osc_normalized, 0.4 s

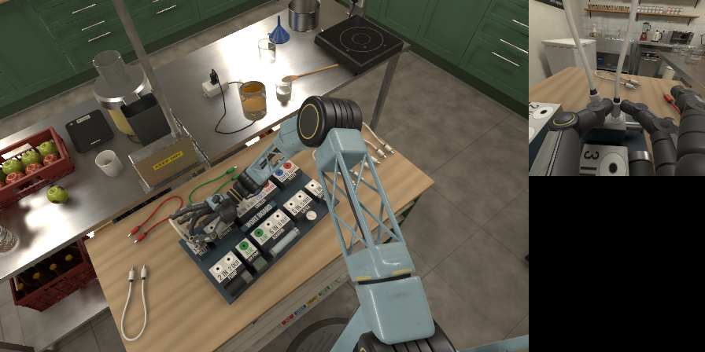R 711 17 84, 11 97 -20, 99 -11 3, 8, tips 0 -17 175, 30 95 176, 0 14 177, -30 95 176. Base. Camera 194 151 1087, 40 -39 -83, -76 -65 -7

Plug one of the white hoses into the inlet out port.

[0.001, -0.001, -0.105, -0.041, 0.001, -0.009, 1.00, 0.000, 0.000, 0.000, 0.000, 0.000, 0.000, 0.000, 0.000, 0.000, 0.000, 0.000, 0.000, 0.000, 0.000, 0.000]
